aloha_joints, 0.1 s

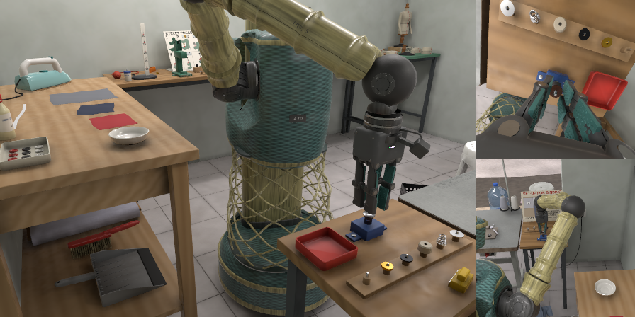R joints 130 16 43 91 -47 -64 28, 789 -35 79, 0 0 -100, 34 -94 0, 20. Torso joints 405. Base. Camera 1363 -382 420, -92 13 -38, 15 99 -1
[2.276, 0.286, 0.755, 1.591, -0.815, -1.112, 0.484, 0.18, 0.405, 0.000, 0.000, 0.000]

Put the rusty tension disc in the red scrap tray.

[2.281, 0.286, 0.755, 1.590, -0.812, -1.117, 0.481, 0.11, 0.405, 0.000, 0.000, 0.000]
